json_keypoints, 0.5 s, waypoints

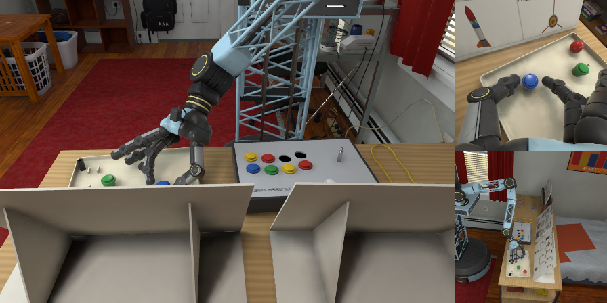R 751 -317 33, 66 -36 -65, -41 -91 9, 43, tips 0 -34 176, 30 125 157, 0 32 178, -30 125 157. Camera 1319 -152 537, -81 -3 -59, -4 100 0
{"arm": {"points": [671.7, -273.6, 111.7, 764.3, -288.7, 30.5, 738.3, -346.0, 36.0], "thumb": [0.0, -34.1, 175.9], "index": [30.3, 124.7, 156.8], "middle": [0.0, 32.3, 178.4], "ring": [-30.3, 124.9, 156.5]}}

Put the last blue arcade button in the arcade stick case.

{"arm": {"points": [673.6, -272.9, 111.7, 762.2, -297.5, 31.5, 743.8, -337.2, 35.3], "thumb": [0.0, -23.4, 175.9], "index": [30.3, 124.7, 156.7], "middle": [0.0, 21.6, 178.3], "ring": [-30.3, 123.9, 157.1]}}
